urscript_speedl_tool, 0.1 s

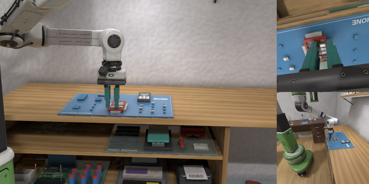R -89 333 1201, 0 100 0, -100 0 7, 20. Base. Camera 366, 0 23 97, 100 -1 0

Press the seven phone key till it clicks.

speedl(in_tool([-0.005, -0.049, -0.034, 0.00, 0.00, 0.00]), a=5)
rq_move(201)
set_base([0.000, 0.000, 0.00])
